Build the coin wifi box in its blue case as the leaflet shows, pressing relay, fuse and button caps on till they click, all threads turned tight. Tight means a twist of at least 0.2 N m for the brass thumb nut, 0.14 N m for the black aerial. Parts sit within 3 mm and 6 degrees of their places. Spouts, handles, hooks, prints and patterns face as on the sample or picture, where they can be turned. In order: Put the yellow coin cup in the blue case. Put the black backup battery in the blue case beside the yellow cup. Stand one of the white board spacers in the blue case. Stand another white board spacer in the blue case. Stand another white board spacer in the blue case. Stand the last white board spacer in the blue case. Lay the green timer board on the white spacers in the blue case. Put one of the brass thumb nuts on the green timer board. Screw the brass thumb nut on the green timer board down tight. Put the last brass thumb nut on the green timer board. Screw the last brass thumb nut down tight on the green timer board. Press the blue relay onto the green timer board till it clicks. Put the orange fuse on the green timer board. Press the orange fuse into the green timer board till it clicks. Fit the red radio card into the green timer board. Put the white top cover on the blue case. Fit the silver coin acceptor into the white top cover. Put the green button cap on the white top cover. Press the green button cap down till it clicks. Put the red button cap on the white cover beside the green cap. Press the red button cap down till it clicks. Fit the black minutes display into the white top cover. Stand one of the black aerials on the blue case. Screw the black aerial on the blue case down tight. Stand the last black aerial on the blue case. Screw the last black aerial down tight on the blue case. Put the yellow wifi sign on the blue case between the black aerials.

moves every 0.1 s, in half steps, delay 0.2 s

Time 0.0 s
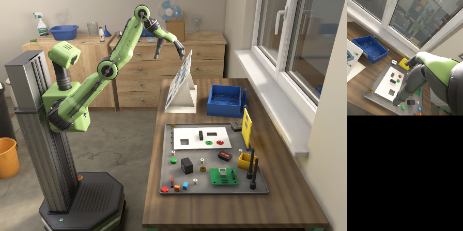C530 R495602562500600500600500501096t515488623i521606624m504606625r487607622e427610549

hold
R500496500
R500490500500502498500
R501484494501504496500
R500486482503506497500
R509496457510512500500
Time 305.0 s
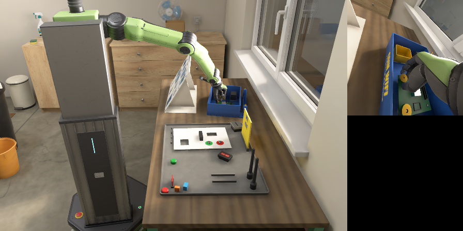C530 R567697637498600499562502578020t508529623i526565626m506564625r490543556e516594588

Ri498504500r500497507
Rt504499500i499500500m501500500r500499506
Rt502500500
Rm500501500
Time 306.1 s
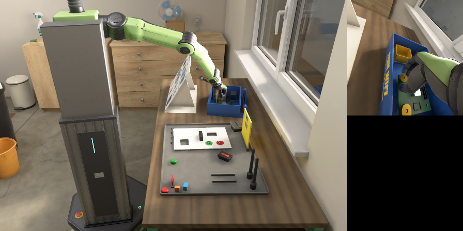C530 R567697637498600499562502579033t515523624i524571625m506571625r490540566e516594588

R502462502491492519500
R502458502494488521500
R502454502498486522500
R504446500500486522500
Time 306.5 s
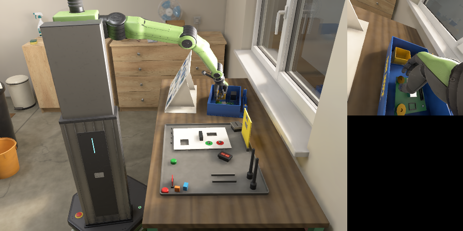C530 R567691638488599493558513580033t515523624i524571625m506571625r490540566e518588594

R504440500502486522500
R504434502502486520500
R504432504501488518500
R511436509505496512500
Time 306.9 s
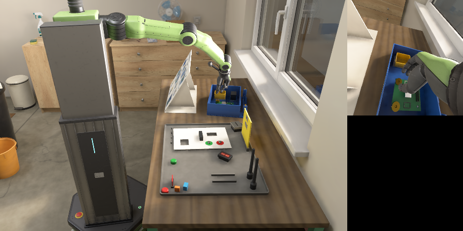C530 R567680638474596490547522586033t515523624i524571625m506571625r490540566e518585598

R517448513506502506500
R517470513508506501500
R513490511508508497500
hold
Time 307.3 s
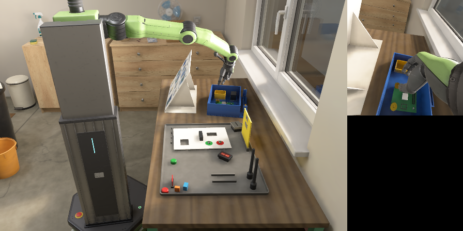C530 R570667639466594492541523588033t515523624i524571625m506571625r490540566e518584600

hold
R498500500500502500500
hold
R500500500
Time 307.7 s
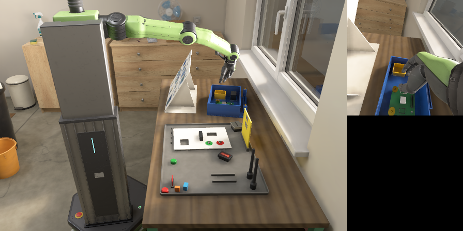C530 R571666641466594496545520587033t515523624i524571625m506571625r490540566e518585600

R500500500
Rt500496501i499505501m500496498
Rt500486502i497517502m499483487
Rt500474501i494527501m499474469
Rt500471498i493527498m500478460
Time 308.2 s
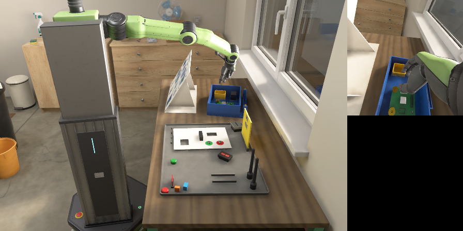C530 R571666641466594496545520587035t515521625i524574626m506568624r490540566e518585600

Rt500478497i494518496m501490469
Rm501499481
Rm501500491
Rm500500495
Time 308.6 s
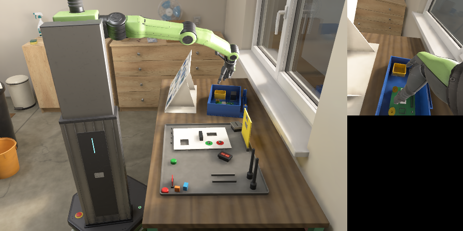C530 R571666641466594496545520587069t515490624i516604624m506543581r490540566e518585600

R498498500
R498488500e500488500
R500472500e500472500
R498458500e500460500
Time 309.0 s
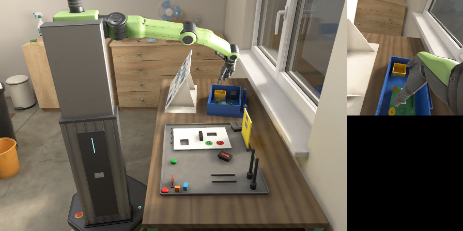C530 R571666641466594496545520587071t515487623i515604624m506543575r490540566e518585600

R498456500e500456500
R498462500e500462500
R498480498e500478498
Re500494498
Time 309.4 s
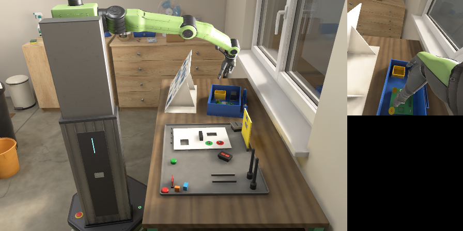C530 R571657641466594497545520587071t515487623i515605624m506543574r490540566e518578600

R500500500
hold
hold
hold
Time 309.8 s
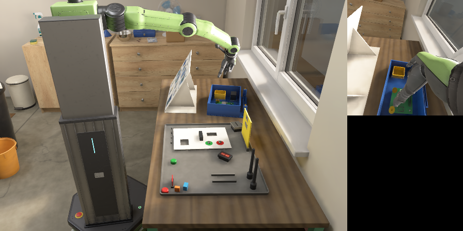C530 R571656641466594496545520587071t515487623i515605624m506543574r490540566e518575600

B500500498
B500500492
B500500484
B500500475
R502500496 B500500468
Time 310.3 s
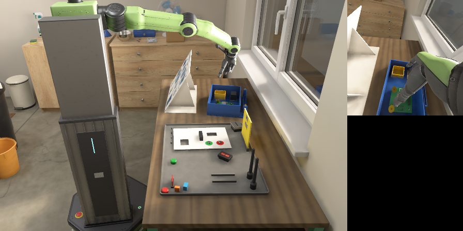C530 R572656639466594497546520586071t515487623i515605624m506543574r490540566e518575599

B500500461
B500500455
B500500448
R500498498 B500500442
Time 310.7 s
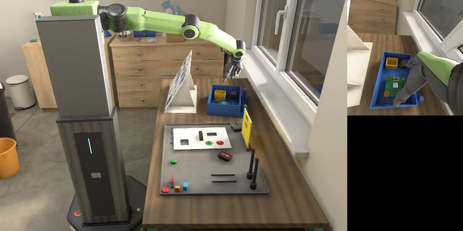C530 R578656621466594500555520581071t515487623i515605624m506543574r490540566e520575588

B500500436
B500500431
R499500498 B500500427
B500500423
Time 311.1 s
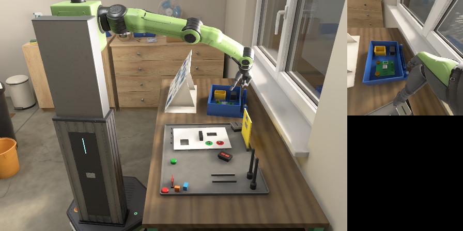C530 R585656588467594506568520571071t515487623i515605624m506543574r490540566e522575567

B500500419
B500500416
B500500415
B500500414
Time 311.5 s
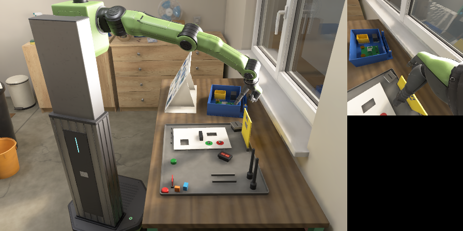C530 R584656544469594514582520553071t515487623i515605624m506543574r490540566e518575539

R499498498 B500500413
B500500413
B500500413
B500500415
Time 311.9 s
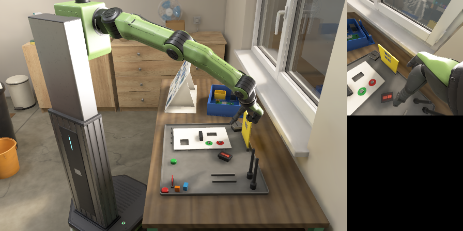C530 R572656497473594521593520531071t515487623i515605624m506543574r490540566e507575509

B500500417
B500500421
R501500503 B500500424
B500500428
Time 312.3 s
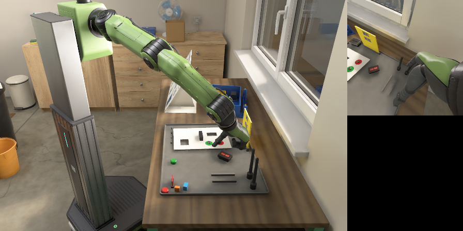C530 R549656456479594527598520507071t515487623i515605624m506543574r490540566e488575483

B500500432
B500500438
B500500444
R501500502 B500500451
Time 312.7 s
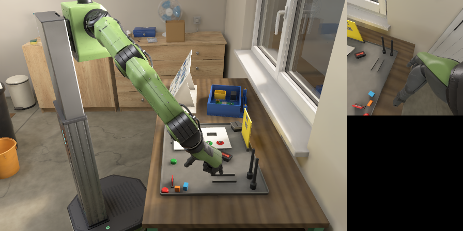C530 R522656427485594531597519487071t515487623i515605624m506543574r490540566e468575465

B500500457
B500500464
R502498502 B500500471
B500500479
